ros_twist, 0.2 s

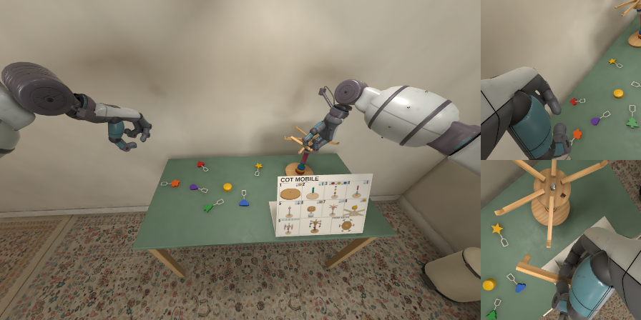R 691 -305 351, -25 75 -62, 17 -59 -79, 0, tips 24 43 133, 27 70 136, 9 56 78. L 618 331 446, 1 1 -100, -92 39 0, 8, tips 24 -38 133, 26 -78 135, 9 -54 92. Base. Head -2 43. Camera 160 -3 789, 73 -3 -69, -4 -100 0

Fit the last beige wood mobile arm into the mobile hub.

right_twist: {linear: {x: 0.084, y: -0.221, z: -0.030}, angular: {x: 0.49, y: 0.18, z: -0.45}}
right_gripper: {position: 0.000}
right_thumb: {thumb_x: 0.003, thumb_y: 0.012, thumb_z: -0.007}
right_index: {index_x: 0.003, index_y: -0.008, index_z: -0.002}
right_middle: {middle_x: 0.000, middle_y: 0.000, middle_z: 0.000}
left_twist: {linear: {x: 0.000, y: 0.000, z: 0.000}, angular: {x: 0.00, y: 0.00, z: 0.00}}
left_gripper: {position: 0.007}
left_thumb: {thumb_x: 0.000, thumb_y: 0.000, thumb_z: 0.000}
left_index: {index_x: 0.000, index_y: 0.000, index_z: 0.000}
left_middle: {middle_x: 0.000, middle_y: 0.000, middle_z: 0.000}
cmd_vel: {linear: {x: 0.000, y: 0.000}, angular: {z: 0.00}}
head: {pan: 0.00, tilt: 0.00}
